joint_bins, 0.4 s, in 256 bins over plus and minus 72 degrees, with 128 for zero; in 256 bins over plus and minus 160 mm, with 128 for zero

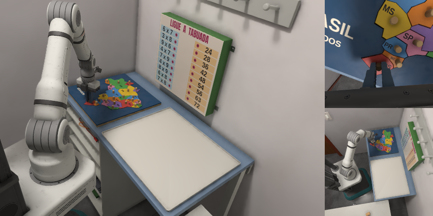R joints -34 36 108 0 35 21, 487 285 796, 0 0 -100, 21 -98 0, 10. Torso joints 430. Camera -298 -617 1580, 71 41 -57, 56 -82 10

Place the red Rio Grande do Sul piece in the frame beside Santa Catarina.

128 128 128 128 128 128 58 128
